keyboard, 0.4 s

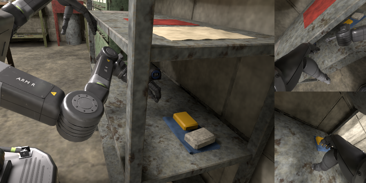R 54 355 661, 30 95 -5, 93 -31 -18, 72, tips 15 3 124, 21 90 125, 4 90 125, -12 90 121, -27 90 109. L -225 125 771, 0 100 0, -95 0 -31, 96, tips 15 12 123, 21 -106 124, 4 -106 125, -13 -107 122, -28 -104 102. Camera 1023, 2 44 90, 100 -4 0

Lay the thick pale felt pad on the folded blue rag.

R> a72 r1 w4 q13 l5
